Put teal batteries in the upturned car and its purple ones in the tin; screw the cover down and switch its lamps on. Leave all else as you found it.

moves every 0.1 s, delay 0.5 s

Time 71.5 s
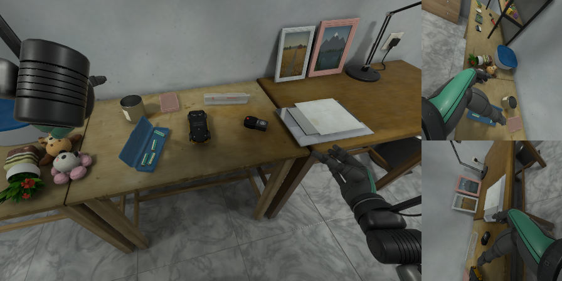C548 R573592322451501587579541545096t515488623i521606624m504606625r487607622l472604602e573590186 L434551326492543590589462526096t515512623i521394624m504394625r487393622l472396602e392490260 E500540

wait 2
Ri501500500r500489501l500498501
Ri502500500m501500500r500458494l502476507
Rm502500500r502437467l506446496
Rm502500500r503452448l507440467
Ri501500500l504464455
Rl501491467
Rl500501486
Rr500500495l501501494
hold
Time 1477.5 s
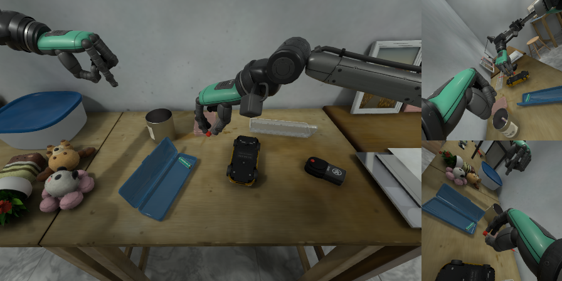C542 R499566338489598516414482548008t515535625i524557625m506557625r490542556l478541551e595529272 L444543350548588501412548500000t521456581i517452625m506457574r490460566l477461560e394544277 E505525

R528498520500524503500
R525501520500523501500
R524503520499522500500e495496504
R523506520499522500500
R523506520499522500500
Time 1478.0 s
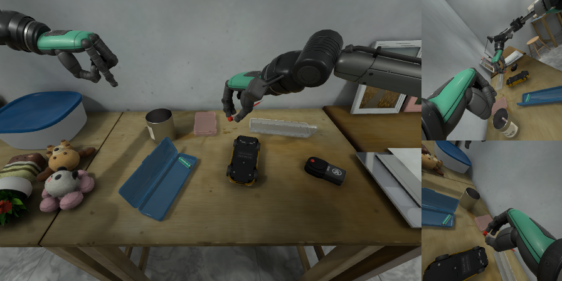C542 R514563348488597521443476579008t515535625i524557625m506557625r490542556l478541551e602528267 L444543350548588501412548500000t521456581i517452625m506457574r490460566l477461560e394544277 E505525

R523508520498522499500
R523507520498521499500
R523507521498521499500
R521506519499520499500
R514504512499514499500
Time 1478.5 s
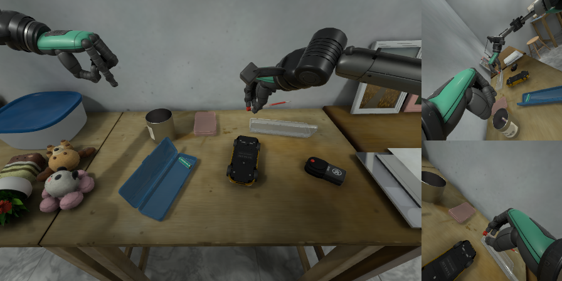C542 R528564358494597523479476595008t515535625i524557625m506557625r490542556l478541551e601527268 L444543350548588501412548500000t521456581i517452625m506457574r490460566l477461560e394544277 E505525

hold
hold
Rt500510497i499496499m500497499r500501499l500501500
hold
R501502506499500502500e498498501
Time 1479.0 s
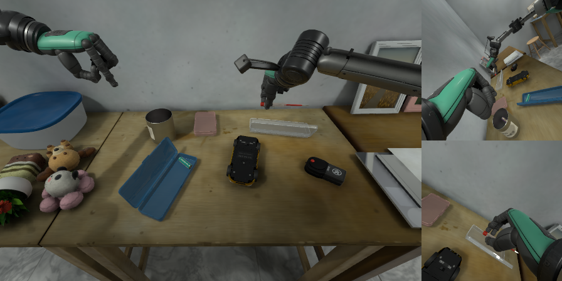C542 R540568368503598520515479597008t515535625i524557625m506557625r490542556l478541551e595528272 L444543350548588501412548500000t521456581i517452625m506457574r490460566l477461560e394544277 E505525

R505506516496499507500e494501504
R508510523493499510500
R508513524492499510500
R506516520494499508500
R504519514496500506500
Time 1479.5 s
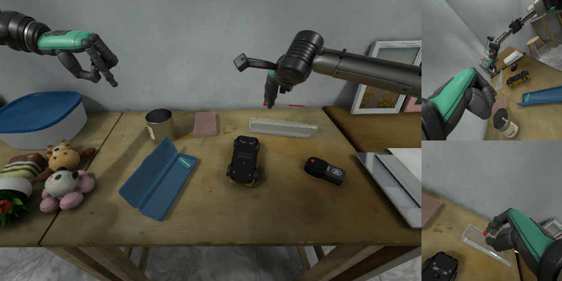C542 R541568369505598520520480596008t514535624i523557626m506558625r490543556l478542551e594528273 L444543350548588501412548500000t521456581i517452625m506457574r490460566l477461560e394544277 E505525

R502522507498500503500
R501522503
R500523501
R501523501
R501524500e500508500
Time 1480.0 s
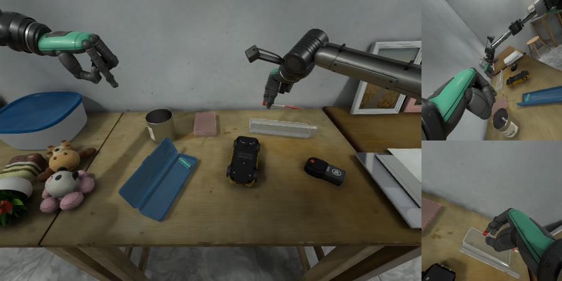C542 R544574378491599510521492598008t514535624i523557626m506558625r490543556l478542551e588531277 L444544350548588501412548500000t521456581i517452625m506457574r490460566l477461560e394544277 E505525

R501523501e499507500
R500518500
R500509500
hold
Rt502509497
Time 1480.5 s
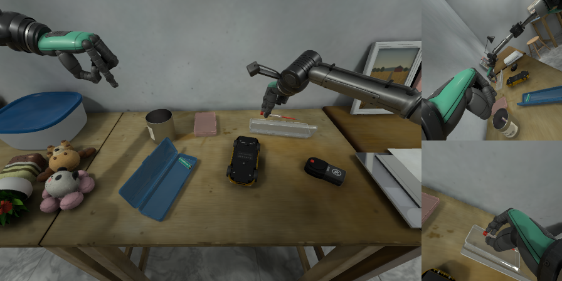C542 R544586381488599508521495598008t514535624i523557626m506558625r490543556l478542551e586537278 L444543350548588501412548500000t521456581i517452625m506457574r490460566l477461560e394544277 E505525

hold
hold
R500501499
R499503498500500499500
R499505498501500498500
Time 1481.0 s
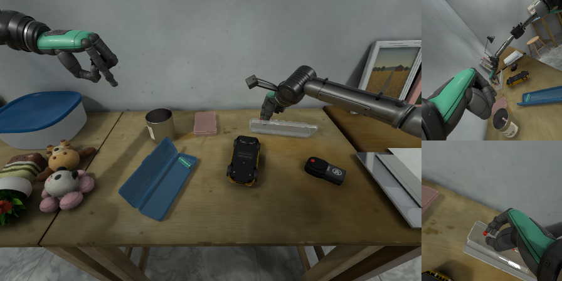C542 R544593381488599508521495598008t514535624i523557626m506558625r490543556l478542551e586539278 L444543350548588501412548500000t521456581i517452625m506457574r490460566l477461560e394544277 E505525

R499506498501500497500
R500506499
R500505499500500498500
R500504499
R500504499
